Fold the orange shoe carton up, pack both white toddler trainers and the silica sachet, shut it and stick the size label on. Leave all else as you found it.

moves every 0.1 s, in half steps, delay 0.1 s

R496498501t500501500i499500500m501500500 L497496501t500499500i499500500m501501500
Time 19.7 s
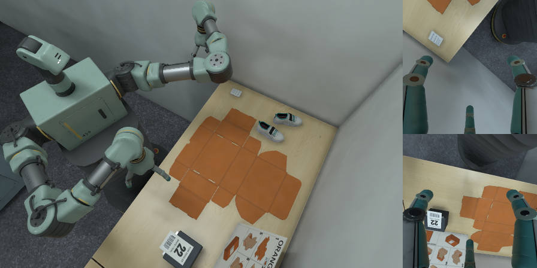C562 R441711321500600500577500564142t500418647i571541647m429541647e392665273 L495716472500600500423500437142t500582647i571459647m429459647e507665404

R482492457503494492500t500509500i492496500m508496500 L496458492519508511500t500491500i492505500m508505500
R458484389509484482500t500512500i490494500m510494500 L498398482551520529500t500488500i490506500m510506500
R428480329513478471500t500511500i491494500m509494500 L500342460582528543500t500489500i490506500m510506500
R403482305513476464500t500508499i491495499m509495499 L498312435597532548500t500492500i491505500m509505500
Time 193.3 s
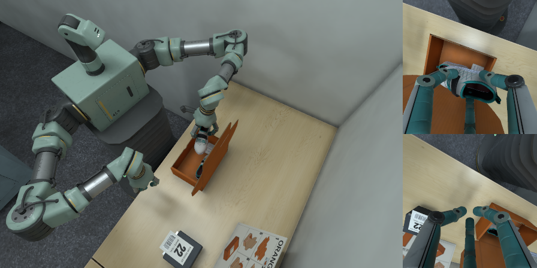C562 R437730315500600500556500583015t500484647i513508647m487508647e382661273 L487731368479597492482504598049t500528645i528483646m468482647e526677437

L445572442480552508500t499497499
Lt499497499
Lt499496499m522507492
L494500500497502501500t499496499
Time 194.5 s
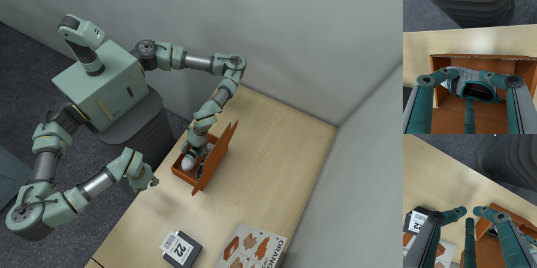C562 R437730315500600500557500583015t500484647i513508647m487508647e381661273 L479750360473596489502512599049t500528645i528483646m468482646e525693430

L496578501t499497499
L497554501498498499500t499497499
L497540501t499497499
L499530502t499497499
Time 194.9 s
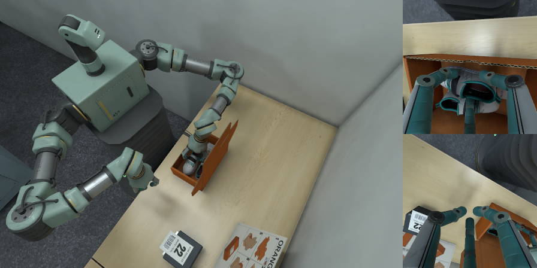C562 R437730315500600500556500583015t500484647i513508647m487508647e381661273 L479763359473596488500512599049t500528645i528483646m468482646e523704430

L499518502t499497499
Lt499497499m522507493
Lt499497499
Lt499497499
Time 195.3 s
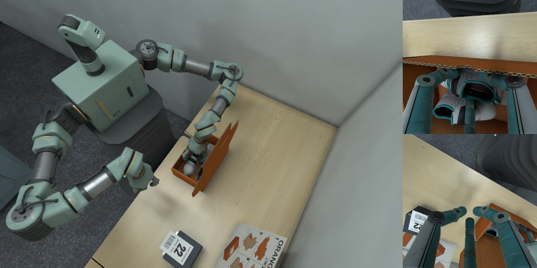C562 R437730315500600500556500583015t500484647i513508647m487508647e382661273 L479767359473596488499513599049t500528645i528484646m468482646e523707431

Lt499497499
Lt499497499
Lt499497499
L499498502t499497499
Lt499497499
Lt499497499
Lt499497499
Lt499497499
Lt499497499
Lt499497499
L500500500i489503497m517506495
Lt500499500i496500499m506502499
Lt500501500i501499500m499500500
L497498501t500502500i502498500m498499500
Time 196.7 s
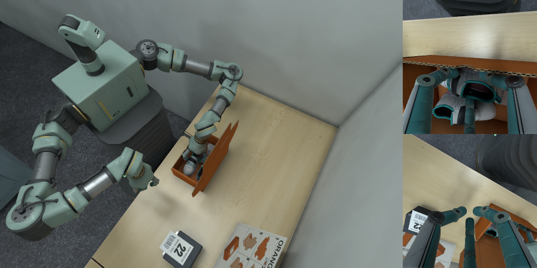C562 R437730315500600500556500583015t500484647i513508647m487508647e382661273 L479767359473596487499513599050t500529645i529484646m468482646e523707431

Lt500503500i503497500m497498500
Lt500504500i503497500m497498500
Lt500515501i511493500m489493500
Lt500514501i509494500m488492500
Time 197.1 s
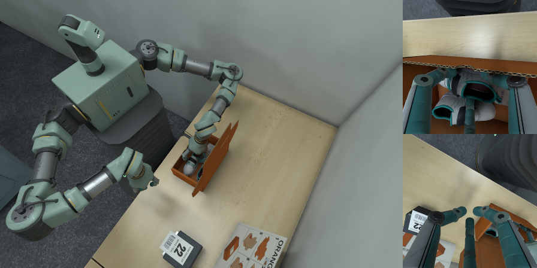C562 R437730315500600500556500583015t500484647i513508647m487508647e382661273 L479767359473596488499513599061t500535646i534481646m463479647e523707431

Lt500512501
Lm493495499
L499488502
L499444502e505470493
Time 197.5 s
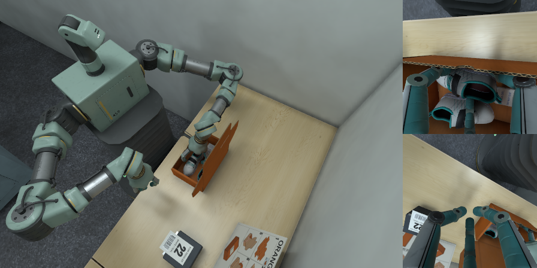C562 R437730315500600500556500583015t500484647i513508647m487508647e382661273 L479767359473596488499513599082t500547647i540476646m454473646e523707431

R501498503t500497500i503502500m497502500 L499392502m501500500e513436494
R513498505500492500500t500488500i510506500m490506500 L497360501m505503501
R525500507500486500500t500486500i513507500m488507500 L497362501501504498500t500496500i497502501m504503501
R537500509500480500500m490506500 L494394500500526494500t500488500i490506501m510507501
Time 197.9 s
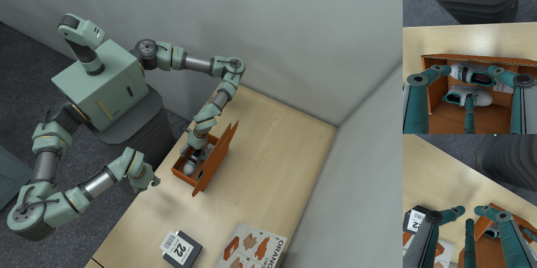C562 R438730316500600500555500584027t500478647i518511647m482510647e382661273 L479751359474596487499513599082t500547647i540476646m454473646e524698431

R541500511500478500500i506503500 L492428497498550487500t500488500m510506500
R543500511500478500500 L489454496498570482500t500488500i490506500m510506500
R541500511500478500500 L489468496497580480500t500495500i495503500m511506500
R541498511500478500500 L489472496497584480500t500495500i495503500m510506500
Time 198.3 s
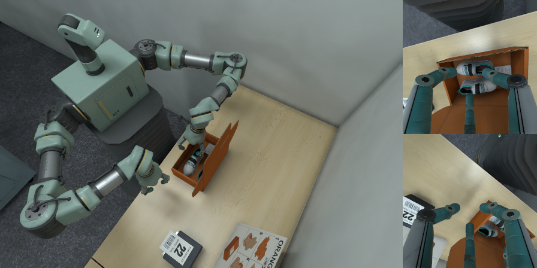C562 R445731317500600500544500590044t500470647i526515647m474515647e389662275 L479739359478597493528513595057t500533647i530482647m465480647e525687426

R541498511498478499500 L489474496497586478500t500496499i495503498m504502499e491484450
R541500511498478499500 L487474495496586477500t500498500i497502500m503501500e488488451
R543500511501478498500 L486476497496586477500t500497499i496502499m504502499e487490453
R543498511501478498500 L486476497496586477500t500494498i492505497m509505497e487490455
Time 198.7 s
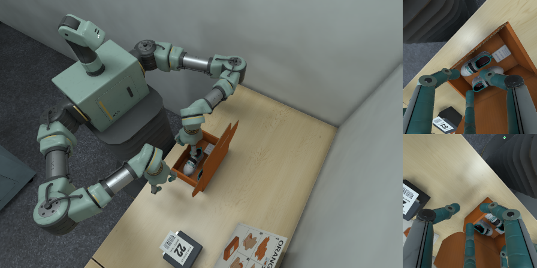C562 R452731318499600500532500595044t500470647i526515647m474515647e396664277 L477735358489599499572508569046t500530646i526485646m471483647e523683417

R539500510501478498500 L488478498497582480500t500501500i501500500m502501500
R526500510500484500500 L492484499499558485500
hold
L497494501
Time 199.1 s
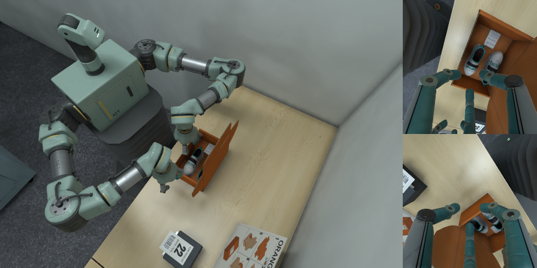C562 R459731320500600500521500598044t500470647i526515647m474515647e402665279 L476732358500600500595500532043t500530646i525486646m475485646e521681410

R499498502
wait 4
R499498502
hold
hold
R499494502 L497494501
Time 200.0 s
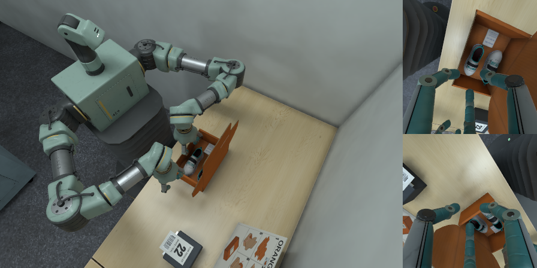C562 R459732320500600500521500598044t500470647i526515647m474515647e402666279 L476731358500600500595500532044t500530646i526485646m474485646e521680410

R499484502e502492501 L497484501e500492500
R499468502e502476501 L497468501e500478500
R499450502e502460501 L497450501e500460500
R497438501e502448501 L497438501e500446500
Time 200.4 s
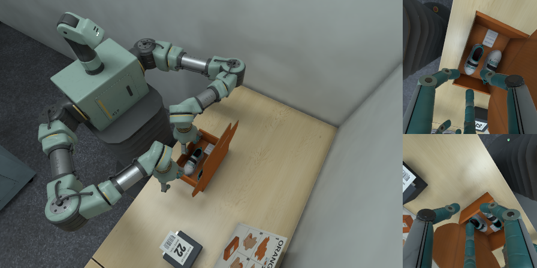C562 R459727320500600500521500598044t500470647i526515647m474515647e402662279 L476727358500600500595500532044t500530646i526485646m474485646e521677410

R497434501e502442501 L497434501e500440500
R497436501e502442501 L497436501e500442500
R497440501e502446501 L499440502e500446500
R497444501e502450501 L499444502e500450500
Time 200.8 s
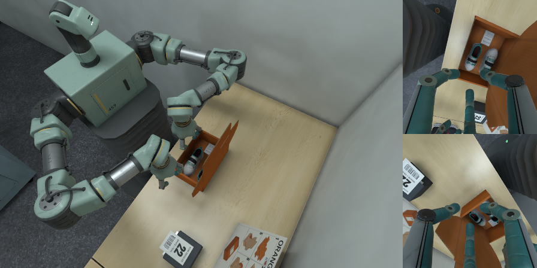C562 R459718320500600500521500598044t500470647i526515647m474515647e402654279 L476718358500600500595500532044t500530646i526485646m474485646e521668410

R497450501e503456499 L499450502e502456501
R497446501e503452499 L497446501e500452500
R499444504e504450499 L497444501e500450500
R499440504e504446501 L497440501e500446500
